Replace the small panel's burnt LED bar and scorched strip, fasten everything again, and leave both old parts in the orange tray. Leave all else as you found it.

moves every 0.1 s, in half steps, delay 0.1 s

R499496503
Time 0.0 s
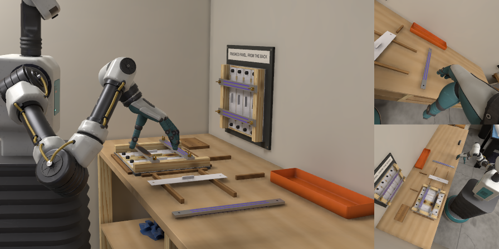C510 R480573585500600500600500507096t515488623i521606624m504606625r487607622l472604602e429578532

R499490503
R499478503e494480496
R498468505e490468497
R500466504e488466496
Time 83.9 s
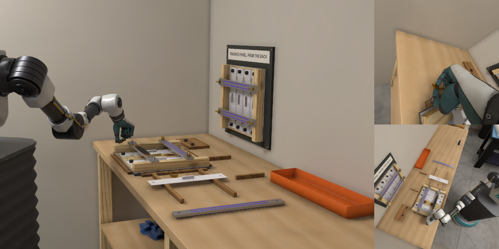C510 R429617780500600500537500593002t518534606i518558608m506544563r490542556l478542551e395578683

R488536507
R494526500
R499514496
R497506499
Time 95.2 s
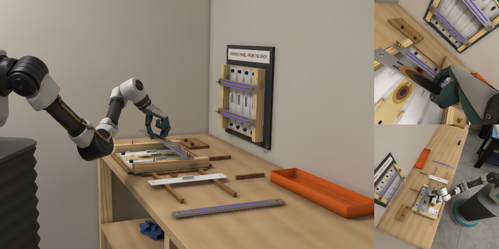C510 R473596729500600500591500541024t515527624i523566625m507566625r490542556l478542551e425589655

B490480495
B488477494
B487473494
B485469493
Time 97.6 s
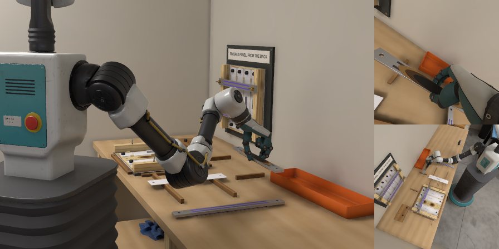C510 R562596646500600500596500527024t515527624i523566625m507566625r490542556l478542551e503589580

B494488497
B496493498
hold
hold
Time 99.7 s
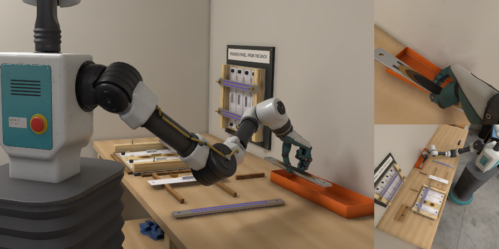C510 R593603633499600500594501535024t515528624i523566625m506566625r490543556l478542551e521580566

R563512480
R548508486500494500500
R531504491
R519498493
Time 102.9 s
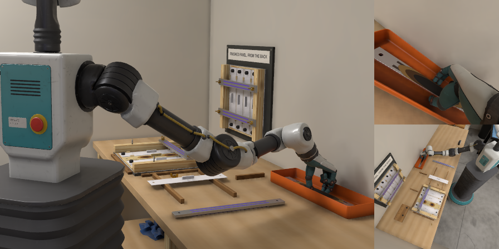C510 R610620629500600500592500540037t515521624i523573625m506573625r490541561l478540555e523576570

R497468499t500505500i500498500m500498500r500499505l500499503
R494458500500496500500t501517497i499491499m500492498r500499503l501499501
R489456504500490500500t500504500i500496500m500496500r500499503l501499502
R476458511500476500500t500502500i500496500m500496500
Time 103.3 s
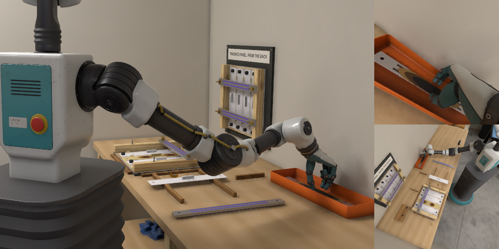C510 R609615630500600500591500542024t516530623i523569625m506569624r490540565l479539558e524575569

R463462520500460500500t499499501i500497500m500497501
R452466527500446500500t500501501m500496501
R451468529500442500500i500496500m500496500
R453472528500444500500t501508498i500496499m500496498r500500499l500500499
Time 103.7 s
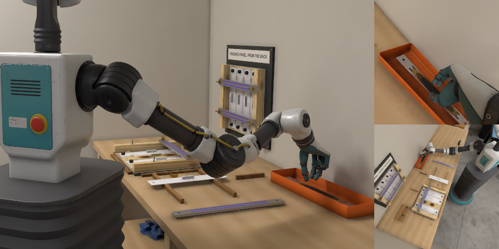C510 R603609633500600500579500562021t515530624i523566625m506566625r490540566l479539560e525575565

R460474524500452500500t502522492i499489497m499490495r500500497l500500498
R470482518500466500500t500504499i500499500m500498500r500501500l500501500
R479486512501478502500t500507498i499497500m500496500r500501499l500501499
Rt499486504i501505502m500505503r500500502l500500501
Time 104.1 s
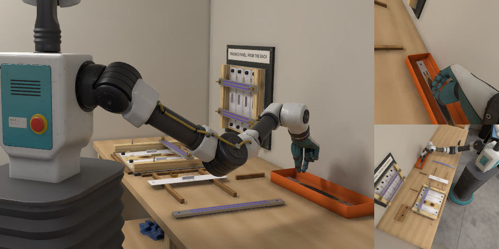C510 R595605639501600499553500585003t516542621i523560624m506559623r490540565l479539559e527574564

hold
Rt499490503
hold
hold
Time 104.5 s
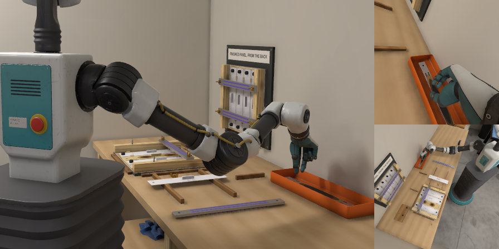C510 R595604639500600500550501586017t515531624i524563625m506563625r490540566l478539559e527573564

B500501503
B502503511
B503506524
B505509538
B506512550
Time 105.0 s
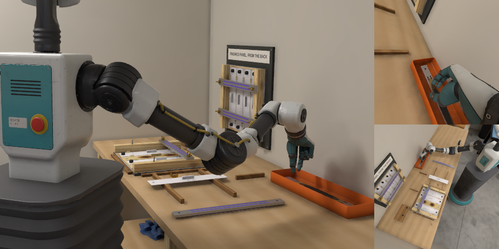C510 R591604645500600500548500588018t515530625i524563625m506563625r490540566l478539559e526573568

B508514559
B509517567
B509519575
B509519578
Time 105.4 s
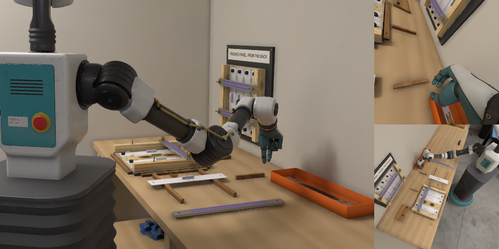C510 R569604678500600500533500595018t515530625i524563625m506563625r490540566l478539559e517573591

B510520582
B510519579
R499496496 B509519576
R499496496502500499500 B508518572
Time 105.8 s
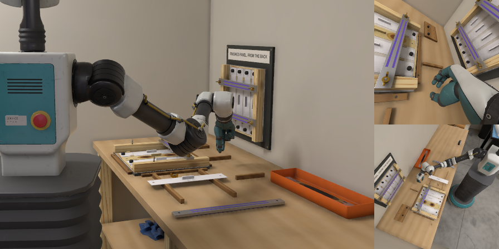C510 R530604715500600499510501599018t515530625i524563625m506563625r490540566l478539559e499573619

B508516565
B507513556
B506510543
B504508532
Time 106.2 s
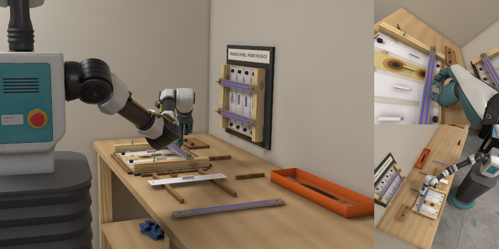C510 R492604739500600500491500600018t515530625i524563625m506563625r490540566l478539559e480574638

B502505519
hold
hold
hold
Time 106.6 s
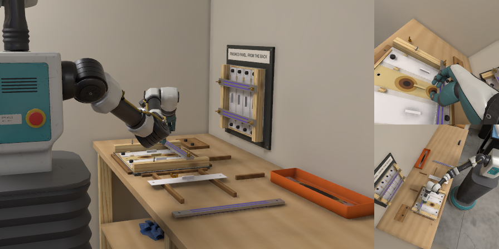C510 R478604745500600500485500599018t515530625i524563625m506563625r490540566l478539559e473574644

hold
hold
hold
hold
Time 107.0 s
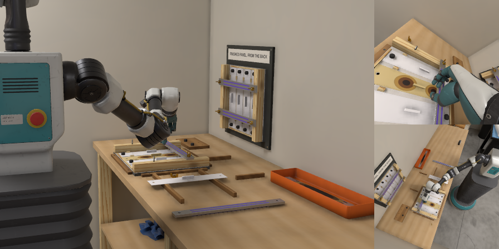C510 R479604745500600500485500599018t515530625i524563625m506563625r490540566l478539559e473574644

hold
hold
R490504497500494500500
R482514496500486500500
R469528497500476500500
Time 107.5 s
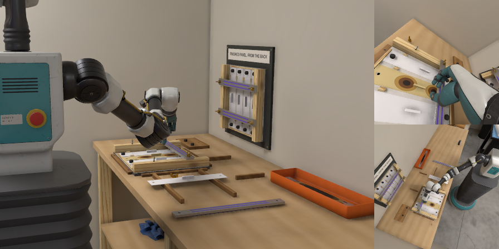C510 R478605745500600500484500599018t515530625i524563625m506563625r490540566l478539559e473574644

R464534496500472500500
R469528497500476500500
R480518497502484499500
R490506497502492499500
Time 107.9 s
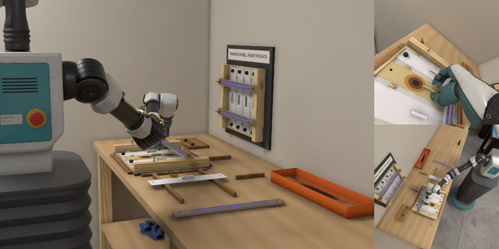C510 R472611745500600500468501595018t515530625i524563625m506563625r490540566l478539559e470575645

hold
hold
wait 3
R499506498501500502500
R501516497t500506500i500495500m500495500
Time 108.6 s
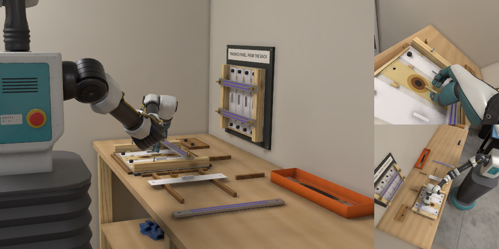C510 R471613745500600500464500593018t515530625i524563625m506563625r490540566l478539559e469575645

R501522497
R499516498t500506500i500495500m500495500
R499508498t500505500i500495500m500495500
R499500496t500505500i500495500m500495500
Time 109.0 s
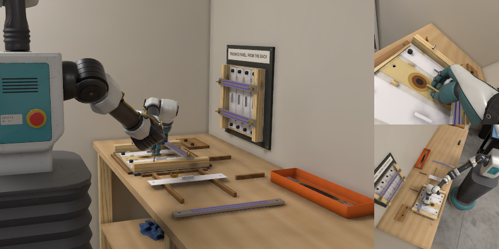C510 R471617745499600500464500593007t515536625i524559625m506558625r490540566l478539559e469576645

Rt500505500i500495500m500495500
Rt500503499i499499499m500499499
Rt501508497i499497499m500498498r500500499l501500499
Rt501512495i498495498m500496497r500500497l501500497
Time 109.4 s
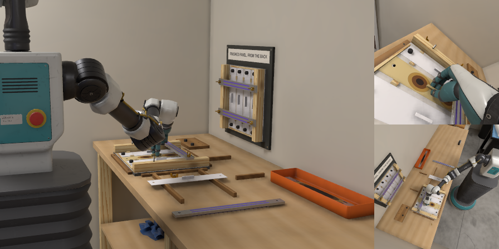C510 R471617745500600501464499593003t515537626i525555626m506555626r490540566l478539559e469576644

Rt501512495i499494498m500494497
Rt501512496r500500497l501500497
Rr500500497l501501498
R497492499498500501500l500501498
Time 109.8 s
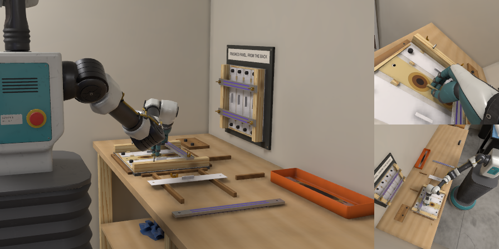C510 R471618745499600500464499593001t515539624i524555626m506556625r490540562l479539556e469576644

R499484498499500503500r500500497l500500498
R497474497498498505500l500500498
R496468495498498507500r500501497l500501498
R486472492
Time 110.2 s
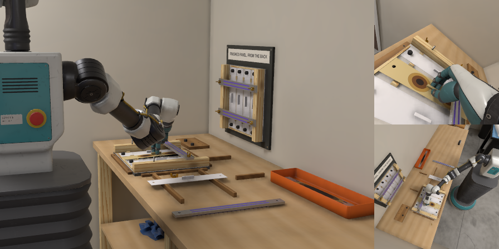C510 R471615745497600499464500593001t515539624i524555626m506555625r490540559l479540553e469575645

R472484487499500503500
R454492479r499501498l500501499
R440494476
R431496470
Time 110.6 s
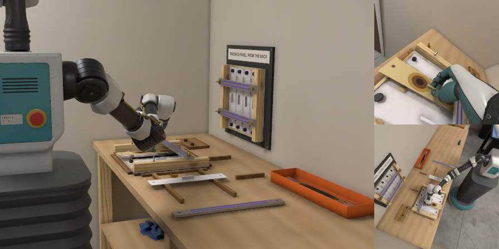C510 R465612743495600498464500593001t515539624i524555626m506556625r490541557l478541552e470576644

R429496471t502512496r500502499
R434496473
R445494478
R457490482
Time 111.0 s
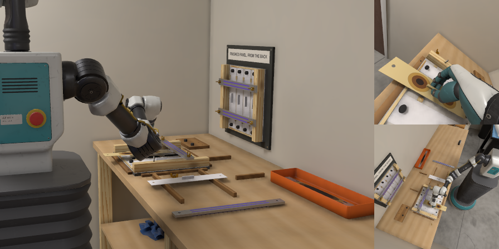C510 R452612738495600498464500593001t515539624i524555626m506556625r490543556l478542551e467583639

R474480488
R489476493
R497474497
R499482496
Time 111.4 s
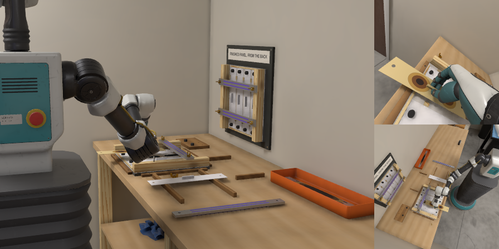C510 R447609736495600498464500593001t515539624i524555626m506556625r490543556l478542551e465585638

hold
hold
hold
R502490499500502500500
R507484502500506500500
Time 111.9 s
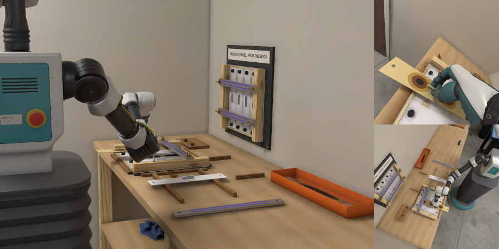C510 R447608736495600498464500593001t515539624i524555626m506556625r490543556l478542551e465584639

R517472504502512499500
R524464508502516499500
R527456509499518498500
R530454510499520498500
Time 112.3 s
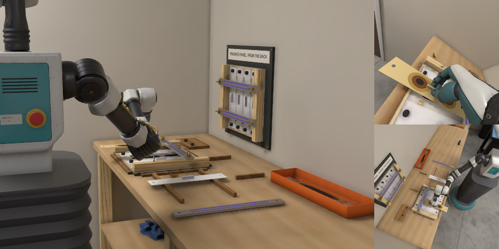C510 R451603738495600499472499596001t515539624i524555626m506556625r490543556l478542551e466583640

R527458509501518497500
R522466507502516499500
R514476503500510500500
R507482502500506500500
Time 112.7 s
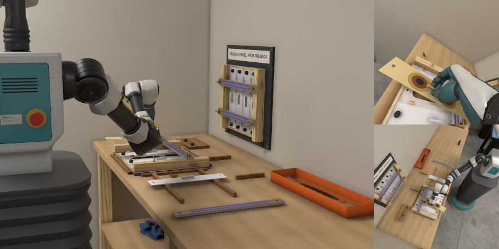C510 R456596740496600500484499599001t515539624i524555626m506556625r490543556l478542551e467580642

hold
R499494498
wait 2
B499499497
B497497489
